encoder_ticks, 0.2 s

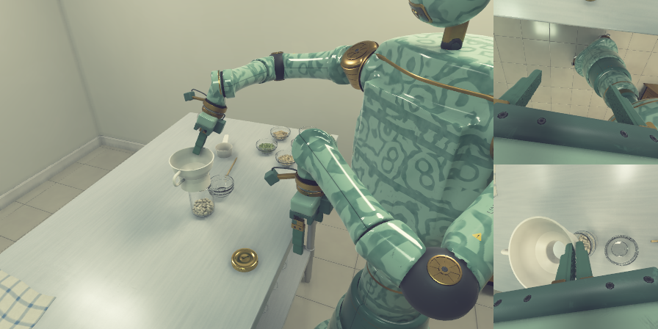R joints 58 69 -55 112 89 -92 -80, 486 -374 217, 45 -3 -89, -49 -85 -22, 4. L joints 72 19 -76 114 -152 130 172, 343 32 189, 0 -1 -100, -79 -61 1, 102. Torso joints 480. Camera 653 512 729, -28 -79 -54, -93 36 -4
2703,2837,1425,3327,3065,1005,1136,4,2864,2264,1179,3346,321,3523,4005,102,480

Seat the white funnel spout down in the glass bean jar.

2665,2904,1437,3337,3069,1076,1077,0,2863,2263,1178,3344,321,3522,4004,102,480
